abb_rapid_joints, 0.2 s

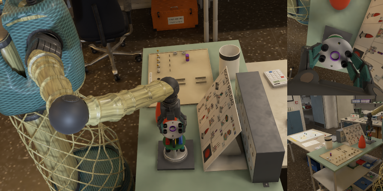R joints 137 72 21 124 -91 -64 -34, 546 -440 204, 0 0 -100, 98 -20 0, 83. Torso joints 797. Base. Camera 419 -1478 1349, 2 74 -67, 98 -14 -13
MoveAbsJ [137.3,72.0,21.2,124.0,-91.5,-64.0,-34.1], vmax, fine, tool0;
g_MoveTo 83.5;
Set_torso [796.8];
Set_base [0.0,0.0,0.0];

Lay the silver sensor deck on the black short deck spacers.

MoveAbsJ [136.8,71.8,21.2,123.9,-91.7,-63.6,-34.0], vmax, fine, tool0;
g_MoveTo 73.6;
Set_base [0.0,0.1,0.0];
